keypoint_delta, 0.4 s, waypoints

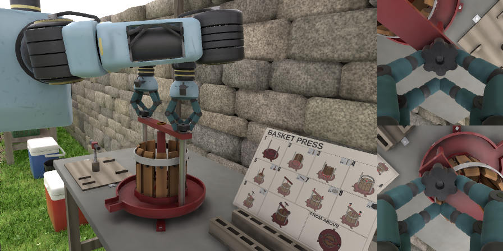R -10 188 834, 0 100 0, -100 0 2, 28, tips 17 -21 131, 19 23 131, -19 6 126, -19 -6 126. L -153 190 1044, 0 100 0, -97 0 24, 25, tips 20 20 129, 19 -21 130, -19 -5 124, -19 5 124. Base. Camera 493, 1 22 98, 100 -3 0

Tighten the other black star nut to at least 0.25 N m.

R501500501487499499513499499t499500500i500499500m500499500r500499500 L501499499513499497485499503t500501500i500501500m500499500r500499500 B500500500
